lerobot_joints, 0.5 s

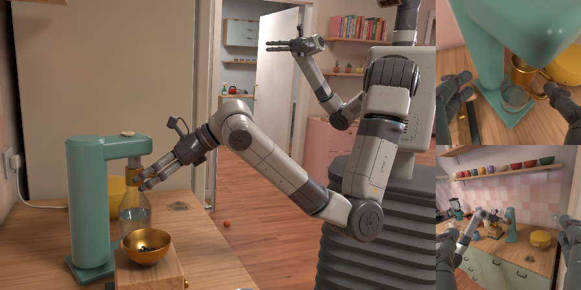R joints 36 41 -3 124 -71 63 -109, 385 -103 556, 24 97 -7, 97 -25 -6, 126, tips 0 -75 146, 12 74 147, -12 74 147. L joints 3 15 48 117 -151 78 -106, 485 592 222, 76 28 -58, 36 -93 2, 93, tips 0 56 145, 12 -55 147, -12 -55 147. Torso joints 393. Camera 20 1193 474, 43 -87 -23, -89 -45 4
{"right_j1.pos": 35.7, "right_j2.pos": 41.3, "right_j3.pos": -3.4, "right_j4.pos": 124.1, "right_j5.pos": -71.3, "right_j6.pos": 63.3, "right_j7.pos": -108.9, "right_grip.pos": 100, "right_thumb_x.pos": 0.0, "right_thumb_y.pos": -74.9, "right_thumb_z.pos": 145.6, "right_index_x.pos": 11.5, "right_index_y.pos": 73.6, "right_index_z.pos": 146.7, "right_middle_x.pos": -11.5, "right_middle_y.pos": 73.6, "right_middle_z.pos": 146.7, "left_j1.pos": 3.1, "left_j2.pos": 15.0, "left_j3.pos": 47.9, "left_j4.pos": 117.1, "left_j5.pos": -151.3, "left_j6.pos": 77.6, "left_j7.pos": -106.0, "left_grip.pos": 74, "left_thumb_x.pos": 0.0, "left_thumb_y.pos": 55.5, "left_thumb_z.pos": 145.5, "left_index_x.pos": 11.5, "left_index_y.pos": -54.7, "left_index_z.pos": 147.0, "left_middle_x.pos": -11.5, "left_middle_y.pos": -55.0, "left_middle_z.pos": 146.7, "t1.pos": 392.9}

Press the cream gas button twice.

{"right_j1.pos": 35.7, "right_j2.pos": 41.4, "right_j3.pos": -3.4, "right_j4.pos": 124.2, "right_j5.pos": -71.3, "right_j6.pos": 63.2, "right_j7.pos": -108.9, "right_grip.pos": 100, "right_thumb_x.pos": 0.0, "right_thumb_y.pos": -74.9, "right_thumb_z.pos": 145.6, "right_index_x.pos": 11.5, "right_index_y.pos": 73.6, "right_index_z.pos": 146.8, "right_middle_x.pos": -11.5, "right_middle_y.pos": 73.6, "right_middle_z.pos": 146.8, "left_j1.pos": 7.6, "left_j2.pos": 25.0, "left_j3.pos": 46.2, "left_j4.pos": 121.2, "left_j5.pos": -149.5, "left_j6.pos": 89.3, "left_j7.pos": -98.2, "left_grip.pos": 75, "left_thumb_x.pos": 0.0, "left_thumb_y.pos": 56.4, "left_thumb_z.pos": 145.5, "left_index_x.pos": 11.5, "left_index_y.pos": -55.7, "left_index_z.pos": 146.8, "left_middle_x.pos": -11.5, "left_middle_y.pos": -55.4, "left_middle_z.pos": 146.6, "t1.pos": 393.1}
